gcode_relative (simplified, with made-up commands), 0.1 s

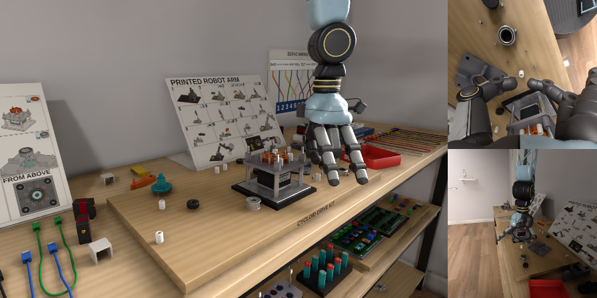R 469 184 62, -1 0 -100, -89 45 1, 17, tips 0 -21 158, 30 125 157, 0 19 161, -30 125 156. Camera 73 726 293, 80 -53 -29, -55 -83 -1

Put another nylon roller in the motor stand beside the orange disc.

G91 G1 X0.0 Y-0.6 Z-6.9
